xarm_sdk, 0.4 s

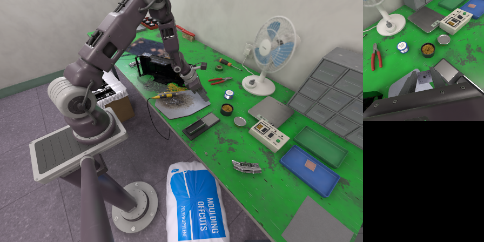R 620 -5 103, 48 -29 -82, -51 -86 1, 40. Camera 156 -400 631, 38 50 -78, 79 -61 0
arm.set_servo_cartesian([620.1, -4.9, 103.4, 179.5, -34.5, -30.3])
arm.set_gripper_position(311)

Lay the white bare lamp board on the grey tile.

arm.set_servo_cartesian([645.2, 54.5, 51.9, 180.3, -34.7, -22.0])
arm.set_gripper_position(275)
